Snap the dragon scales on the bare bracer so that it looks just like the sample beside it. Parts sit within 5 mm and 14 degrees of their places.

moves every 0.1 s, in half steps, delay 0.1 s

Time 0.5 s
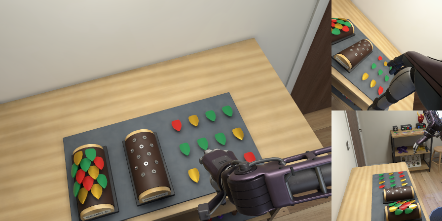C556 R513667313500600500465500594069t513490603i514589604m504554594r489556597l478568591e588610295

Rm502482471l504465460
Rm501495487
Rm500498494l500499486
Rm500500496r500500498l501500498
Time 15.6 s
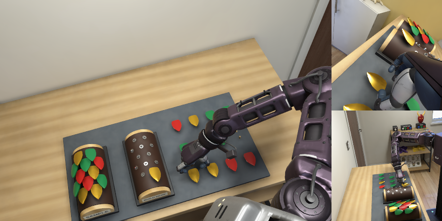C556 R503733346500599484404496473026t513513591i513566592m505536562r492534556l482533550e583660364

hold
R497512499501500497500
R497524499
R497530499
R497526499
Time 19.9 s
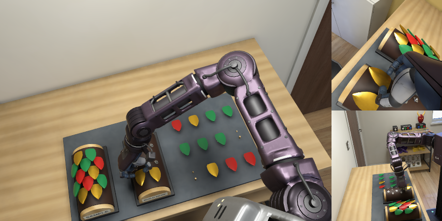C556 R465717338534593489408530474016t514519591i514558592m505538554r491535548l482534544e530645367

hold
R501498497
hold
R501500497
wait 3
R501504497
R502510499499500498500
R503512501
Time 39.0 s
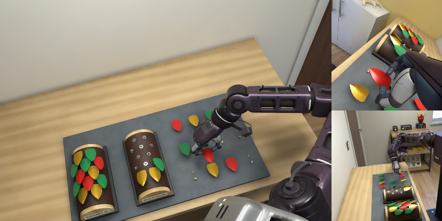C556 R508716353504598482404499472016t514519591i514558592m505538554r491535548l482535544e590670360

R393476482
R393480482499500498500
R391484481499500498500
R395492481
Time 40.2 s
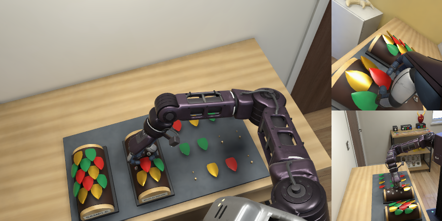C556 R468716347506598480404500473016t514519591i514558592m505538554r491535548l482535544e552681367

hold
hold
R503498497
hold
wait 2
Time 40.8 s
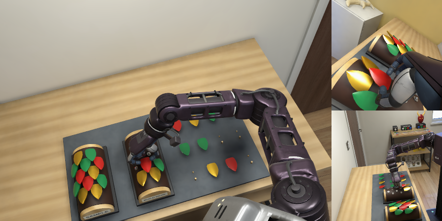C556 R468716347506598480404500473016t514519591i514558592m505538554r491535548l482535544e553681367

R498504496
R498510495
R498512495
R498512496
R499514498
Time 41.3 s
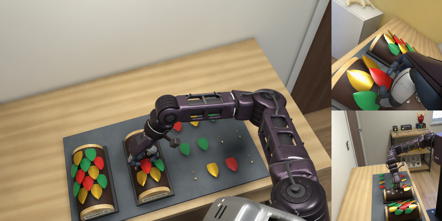C556 R468718346506598480404500473016t514519591i514558592m505538554r491535548l482535544e553682367

R499518498
R501522497e504502498
R501528497499500498500
R499532498
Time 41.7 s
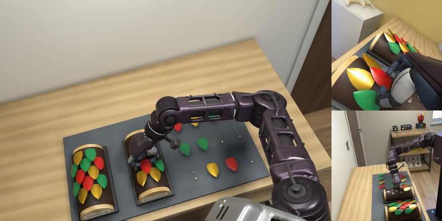C556 R468719346505598480404499473016t514519590i515558591m505538554r491535548l482535544e553682367

R499532498
hold
hold
R498520496
R498508496
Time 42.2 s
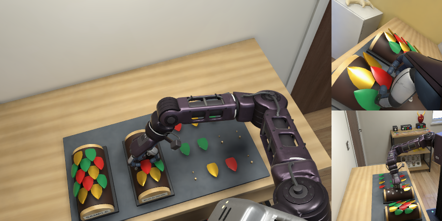C556 R468720346504598480404499473017t515519589i515559590m505538554r491535548l482535544e553682367

R498500496
R499494498
R499494498
Rt500503498
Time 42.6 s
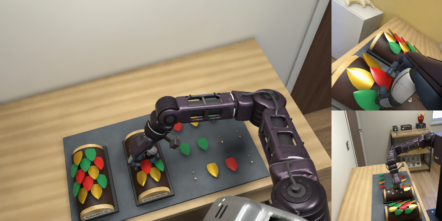C556 R468719346506598480404500473016t514519591i514557592m505538554r491535548l482535544e553682367

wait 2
R500498496t500502499i500498499
R500500496t499500500i500499500
R500498496t500498500i500502500
R501494497t500495500i500504500
R502482499t499493500i499510500m500499502r500500502l500500501
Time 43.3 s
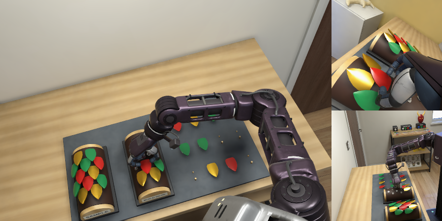C556 R468718346506598480404500473019t514517591i514559592m505538554r491535548l482535544e553682367

R508470503t499495499i499507499m500499504r500499504l501498502
R532466517m500500505r500499503l501498503
R559468533501500502500t500500499m500500505l500499502
R580482547502500504500m500500504r500500502
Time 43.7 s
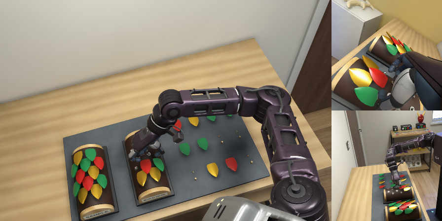C556 R474712350505598480404500473027t513512591i513566591m505537559r491534552l482533546e559678368

R592500553503500503500m500499503l500500501
R594516554503500503500
R592526553503498503500m500500501r500500502l501500501
R589536552l500500501
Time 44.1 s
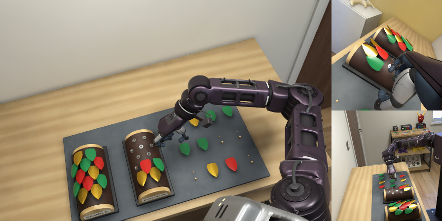C556 R493714362502598482404497473026t513513590i513566591m505536562r491534553l482533547e578675364

R584546550503498501500r500500502l500500501
R575558545503500501500l500500501
R566566539l501500501
R542562525l501500501
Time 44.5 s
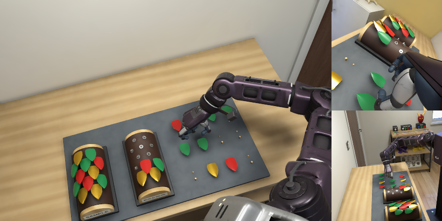C556 R509726371501599483404496472026t513513590i513566591m505537562r491534555l482533549e589674359

R521552513l500500501
R505530502l500500501e500502500
hold
hold
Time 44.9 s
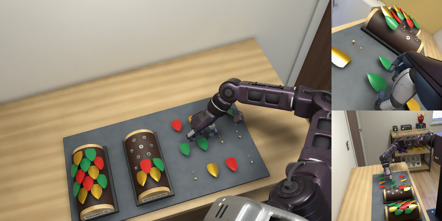C556 R512733373501599483404497472026t513513590i513566591m505537562r491534555l482533550e589675359

R498498496501500502500
R499500498
hold
hold
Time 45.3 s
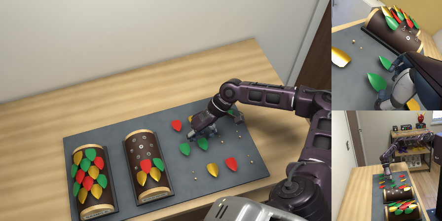C556 R512733373501599484404496472026t513513590i513566591m505537562r491534555l482533550e589675359

hold
hold
R497498497
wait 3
R498512501501500497500
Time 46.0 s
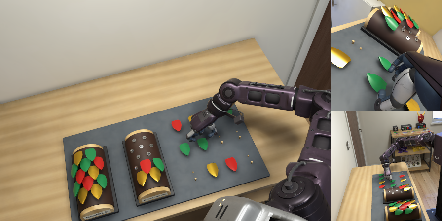C556 R512733373501599484404496472026t513513590i513566591m505537562r491534555l482533550e589675359

R498524501502500495500
R500530500
R500526500
R499516498
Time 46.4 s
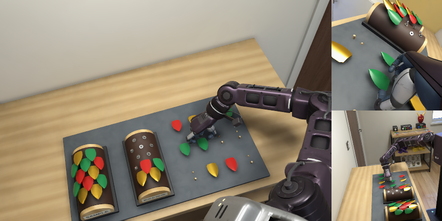C556 R512738374503599484404498472026t513513590i513566591m505537562r491534555l482533550e588677359

hold
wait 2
Rt500504500i500495500
hold
hold
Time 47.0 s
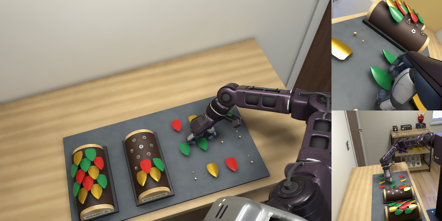C556 R512739374503599484404498472024t513514590i513564591m505537562r491534555l482533550e587678359

Rt501502500i501495500
R499500498t501502500i501495500
Rt500497500
Ri500496500
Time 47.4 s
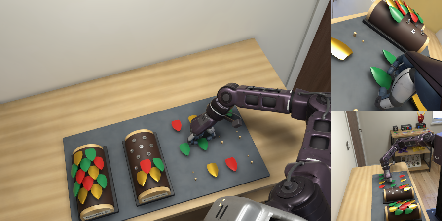C556 R512739374503599484404498472018t514517590i514558591m505537562r491534555l482533550e587678359

Rt500501500i500498500
Rt500506499i500497499m500500497r500500498l500500498
Rl501500498
Rt501505499i501496499r500500497
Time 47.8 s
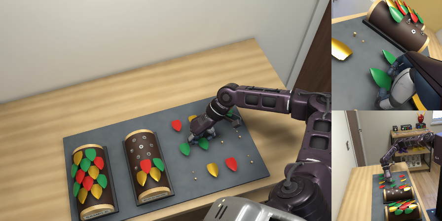C556 R512739373503599484404498472017t513517590i514557591m505537561r491534555l482533549e587678359

Rm500500497l501501498
R499494498r500500498
R499482498t500503499m500500497r500500498l500500498
R496462495i500494498m500500497r500500498l500500498
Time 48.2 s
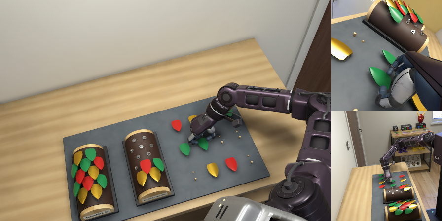C556 R512738374503599484404499472016t514519591i515558592m505537557r492534552l483534547e588677359

R490442493499500498500
R477424488501500493500i501495498r500500498l500501498
R461416480504500485500
R440418470505502478500
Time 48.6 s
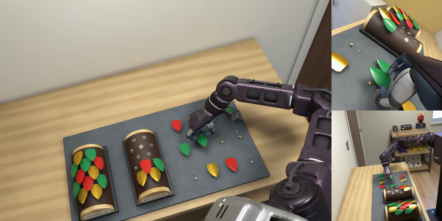C556 R509725372506599485404502472016t515519591i514558592m505537555r492534550l482534544e586674361

R426430463505502472500e421482538
R416442459505502467500t499502499m500501499r500501499e396468542
R410452455507500466500e379454539
R405464450509500465500e366446529
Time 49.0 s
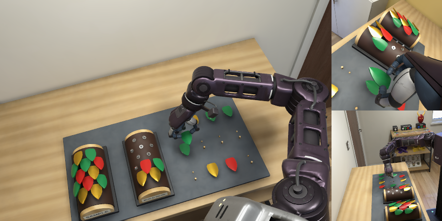C556 R494712365526596489406523474016t514519591i515558592m505537554r492534549l482534544e566668369

R405474449509502465500e356432516
R402482448507502466500e353430500
R403492449506502469500
R403504445506500473500
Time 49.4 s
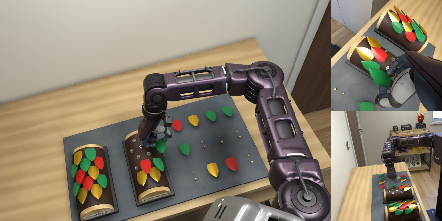C556 R475706355549587493415546476016t514519591i515558592m505538554r492535549l482534544e535656369

R405518444505500478500e363442450
R421530452504500485500e386442446
R447546465504502494500e424474457
R476554476e458496475
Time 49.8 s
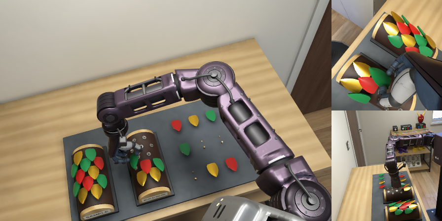C556 R458711345561579496422559478016t514519591i515558592m505538554r492535549l482534544e512648359

R500546491e486506493
R511528500e506506504
R509514500
hold
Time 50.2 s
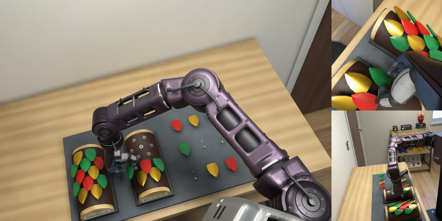C556 R458719344561579495422559479016t514519591i515558592m505538554r492535549l482534544e511648359

hold
hold
R504500498
R508504499501500502500
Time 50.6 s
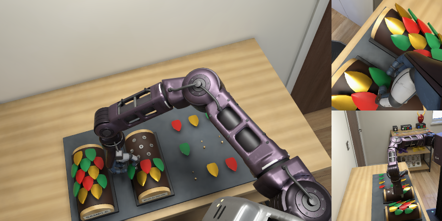C556 R458720344561579495422559479016t514519591i515558592m505538554r492535549l482534544e511649359

R508506499
R508508499
R508512499
R509514500
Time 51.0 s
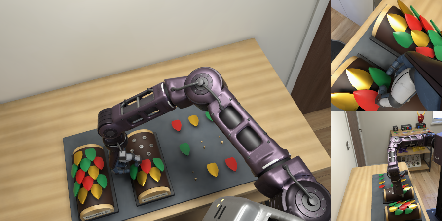C556 R459722344560580496422558479016t514519591i515558592m505538554r492535549l482534544e512649360

R512514501
R516520502
R516524502
R517526503
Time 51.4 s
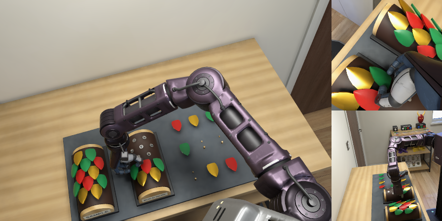C556 R460722344560580496421558479017t515519590i515558590m505538554r492535549l482534544e513650361

R516524502
R513522501
R508514499
R503504497
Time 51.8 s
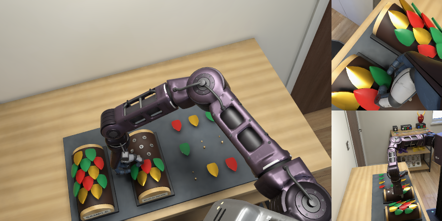C556 R460722345560580496421558479017t515519590i515558590m505538554r492535549l482534544e513650361

R498498496
R496494495
R496494495
hold
